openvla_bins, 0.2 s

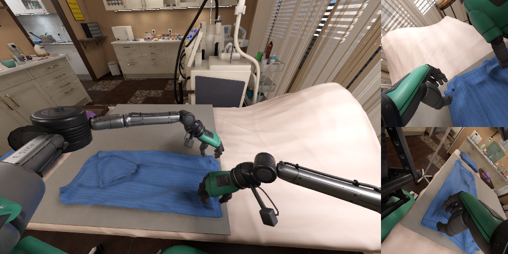R 82 252 440, 1 76 66, -100 -3 5, 36, tips 15 22 124, 21 72 125, 4 72 125, -13 73 122, -28 75 109. L 89 126 574, 2 76 65, -100 -2 6, 36, tips 15 -21 124, 21 -73 125, 4 -73 125, -12 -73 122, -27 -75 109. Base. Head 15 35. Camera 1325, -3 -76 -65

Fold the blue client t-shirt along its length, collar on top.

128 128 128 128 128 128 96 128 128 128 128 128 128 128 128 128 128 128 128 128 128 128 128 128 128 128 128 128 97 128 128 128 128 128 128 128 128 128 128 128 128 128 128 128 128 128 128 128 128
